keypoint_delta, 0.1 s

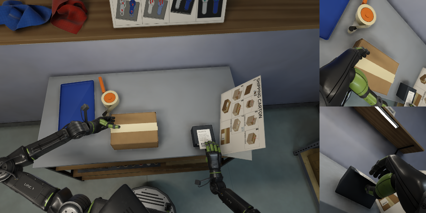R 277 1159 318, -7 49 87, -6 -87 49, 28, tips 15 25 124, 21 68 125, 4 69 125, -12 69 122, -28 71 109. L -214 1007 399, 92 39 9, 36 -72 -59, 96, tips 15 26 115, 21 -120 115, 4 -121 116, -12 -121 113, -28 -116 93. Base. Camera 1237, 1 90 44, 100 -1 0

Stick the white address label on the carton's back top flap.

R500500500499493503500507496t500505500i500497500m500495500r500495500l500495500 L500500500t500501500i500499500m500500500r500500499l500498499 B500500500
